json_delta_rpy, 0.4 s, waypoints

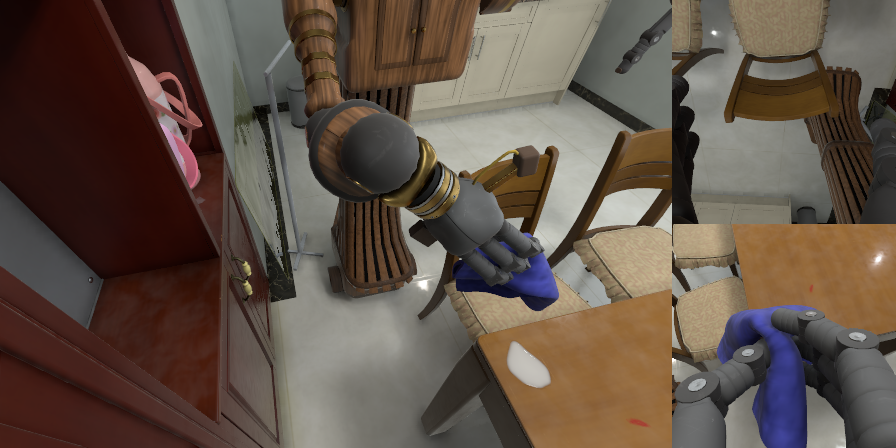R 723 -87 1189, 21 75 -63, 98 -19 9, 6, tips 0 -12 145, 23 1 145, 0 11 148, -23 12 144. L 436 370 1269, 0 0 -100, 0 -100 0, 126, tips 0 76 145, 23 -74 147, 0 -74 147, -23 -74 147. Camera 924 -355 1524, -67 13 -74, 22 98 -3

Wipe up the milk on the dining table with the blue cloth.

{"right": {"position": {"x": 1.4, "y": 11.2, "z": 2.4}, "rotation": {"roll": 0.7, "pitch": -1.1, "yaw": 3.9}, "grip": 0.00, "thumb": {"thumb_x": 0.0, "thumb_y": 17.3, "thumb_z": -8.8}, "index": {"index_x": 0.0, "index_y": -5.7, "index_z": -3.1}, "middle": {"middle_x": 0.0, "middle_y": -15.0, "middle_z": -5.8}, "ring": {"ring_x": 0.0, "ring_y": -0.6, "ring_z": -0.2}}, "left": {"position": {"x": -0.3, "y": -0.2, "z": 0.2}, "rotation": {"roll": 0.0, "pitch": 0.0, "yaw": 0.1}}}
